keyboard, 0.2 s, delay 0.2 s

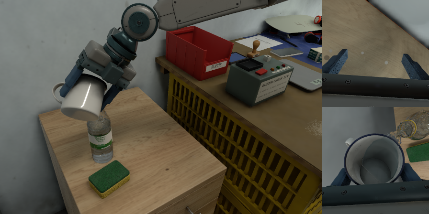R -158 312 463, -60 77 -21, 70 63 32, 81. L 255 131 -480, -37 89 -25, -85 -22 48, 110. Camera 569, 3 58 82, 100 -5 0

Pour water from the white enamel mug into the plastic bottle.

R> r1 k1 x10
